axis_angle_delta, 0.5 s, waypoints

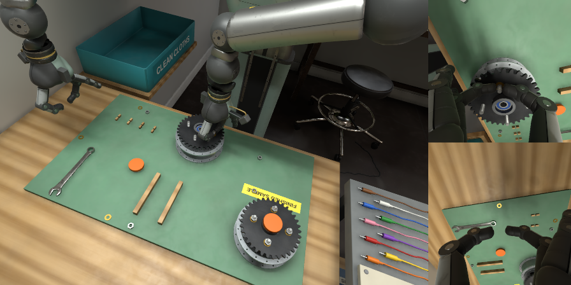R 511 -444 145, 0 0 -100, -100 8 0, 17, tips 0 -18 129, 23 103 129, 0 17 131, -23 103 129. L 387 -51 85, 0 0 -100, 95 -31 -1, 9, tips 0 14 129, 23 -83 142, 0 -12 131, -23 -86 142. Base. Camera 869 65 626, -64 -15 -76, -34 94 10

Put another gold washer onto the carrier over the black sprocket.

right position: 0.0 0.0 0.0; gripper: 1.8; thumb: 0.0 0.0 0.0; index: 0.0 0.1 -0.1; middle: 0.0 0.0 0.0; ring: 0.0 0.1 0.0
left position: 0.0 0.0 0.0; gripper: 1.5; thumb: 0.0 0.3 0.0; index: 0.0 -1.2 -0.8; middle: 0.0 -0.3 0.0; ring: 0.0 -1.0 -0.8
base: 0.0 0.0 0.0
